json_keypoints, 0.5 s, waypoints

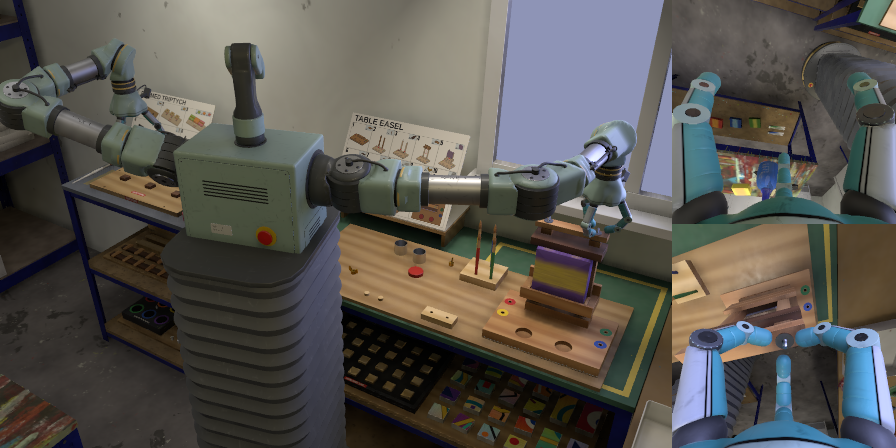R 326 -734 313, 2 -2 -100, -86 -51 -1, 30, tips 0 -23 133, 20 11 132, -20 11 133. L 243 459 441, 0 0 -100, 48 -88 0, 142, tips 0 82 147, 71 -41 147, -71 -41 147. Base. Camera -1136 -600 1131, 81 29 -50, 32 -95 -3
{"right": {"points": [323.2, -731.8, 433.3, 347.6, -721.2, 313.7, 304.7, -746.9, 313.1], "thumb": [0.0, -23.3, 133.0], "index": [19.6, 11.1, 132.2], "middle": [-20.3, 11.2, 132.9]}, "left": {"points": [243.1, 458.9, 561.1, 281.7, 387.3, 441.3, 204.5, 529.9, 440.9], "thumb": [0.0, 82.0, 146.6], "index": [71.1, -41.0, 146.5], "middle": [-71.1, -41.0, 146.6]}, "base": [0.0, 0.0, 0.000]}

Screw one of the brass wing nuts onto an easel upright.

{"right": {"points": [320.8, -694.4, 468.4, 347.8, -691.1, 348.9, 299.3, -703.9, 348.1], "thumb": [0.0, -23.2, 133.1], "index": [19.7, 11.3, 132.2], "middle": [-20.2, 11.0, 132.9]}, "left": {"points": [243.1, 459.3, 561.1, 281.6, 387.5, 441.4, 204.3, 530.0, 440.8]}}
